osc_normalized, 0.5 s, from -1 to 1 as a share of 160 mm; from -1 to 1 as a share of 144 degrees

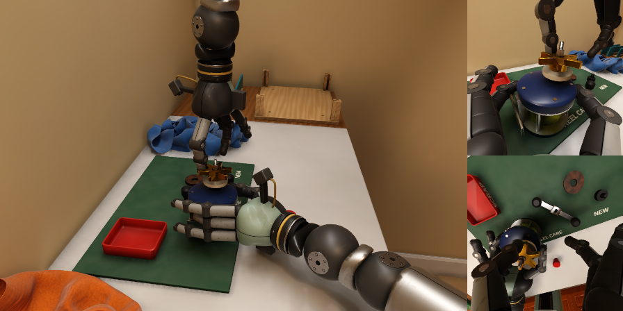R 599 -282 121, 1 1 -100, -32 -95 -1, 64, tips 0 -43 145, 23 101 130, 0 38 147, -23 103 129. L 585 -213 69, 81 -58 -8, -58 -81 0, 80, tips 0 52 145, 23 -77 145, 0 -46 147, -23 -77 145. Base. Camera 486 369 447, 10 -89 -44, -99 -13 3

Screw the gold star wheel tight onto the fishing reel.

[-0.258, 0.057, -0.004, -0.002, -0.002, 0.044, 0.04, 0.000, 0.007, 0.001, 0.000, 0.000, 0.000, 0.000, 0.000, 0.000, 0.000, 0.000, 0.000, -0.003, -0.002, 0.001, 0.000, 0.000, 0.000, -0.03, 0.000, 0.000, 0.000, 0.000, 0.000, 0.000, 0.000, 0.000, 0.000, 0.000, 0.000, 0.000, 0.000, 0.000, 0.000]
